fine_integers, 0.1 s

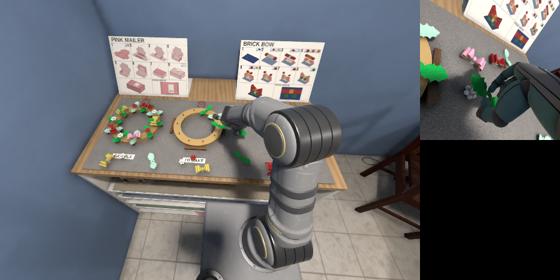R 494 55 908, 1 0 -100, 76 -65 0, 6, tips 15 26 90, 15 52 91, 6 37 56. Base. Camera 12 163 1502, 58 3 -81, 6 -100 0
49372,5548,90765,28510,13192,93,582,1503,2578,9042,1489,5179,9135,559,3661,5647,0,0,0

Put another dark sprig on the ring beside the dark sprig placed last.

48574,13922,90923,29734,10148,39,179,1531,2795,8930,1571,4908,9045,557,3663,5683,14,-6,1
